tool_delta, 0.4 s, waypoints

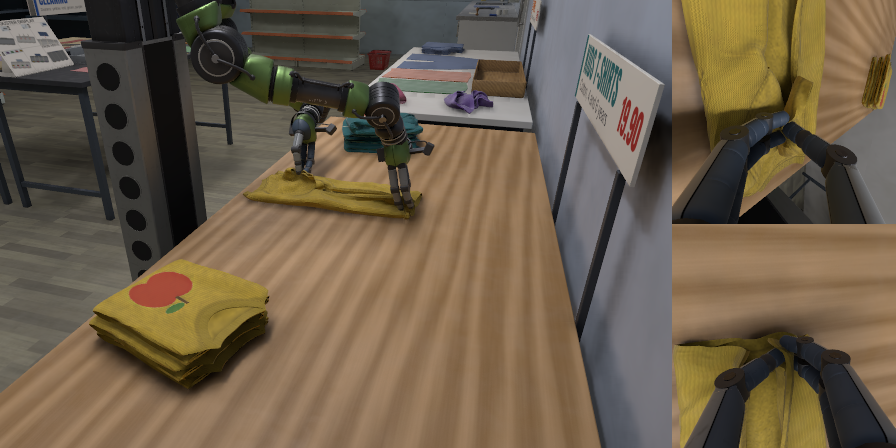R 163 474 1056, 19 94 -27, -32 -21 -93, 0, tips 0 -3 144, 12 4 146, -12 5 148. L -89 454 1209, -8 73 -68, -30 -66 -68, 0, tips 0 7 145, 12 -3 147, -12 -4 146. Base. Camera 504, 0 45 89, 100 0 0

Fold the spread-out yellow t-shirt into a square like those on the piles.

R500501501t500531478i500473484m500469481 L500500501500500500500t500467478i500528483m500525486 B500500500
